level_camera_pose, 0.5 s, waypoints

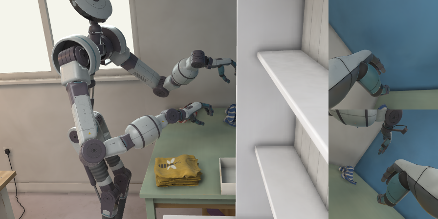R 183 726 1762, 63 70 33, 62 -71 33, 46, tips 21 25 153, 30 91 154, 6 91 154. L 373 551 1958, 48 86 16, -81 51 -29, 46, tips 21 -24 153, 30 -90 155, 6 -91 154. Base. Camera 1685, -2 35 94, 100 7 0
R546682691563570533562429533046t500500500i500500500m500500500 L593638739548586516419551471046t500500500i500500500m500500500 B500500500

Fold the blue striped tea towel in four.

L595666746529595513416532456028t501485498i500511498m500508499
